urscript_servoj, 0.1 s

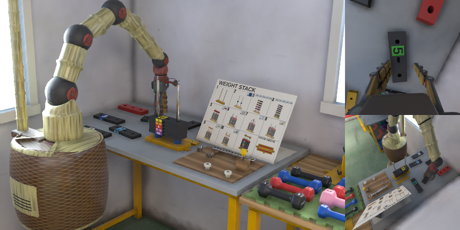R joints -2 27 30 77 2 40 -108, 701 26 772, 10 3 -100, 95 30 10, 70. Torso joints 91. Base. Camera -1257 -1561 1562, 75 58 -30, 62 -79 1
servoj([-0.0288, 0.4724, 0.5219, 1.3422, 0.0362, 0.7031, -1.8789])
rq_move(120)
set_torso([0.091])
set_base([0.000, 0.000, 0.0000])

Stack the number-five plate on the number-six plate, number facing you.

servoj([-0.0326, 0.4605, 0.5393, 1.3658, 0.0367, 0.6743, -1.8764])
set_base([0.000, 0.000, -0.0001])
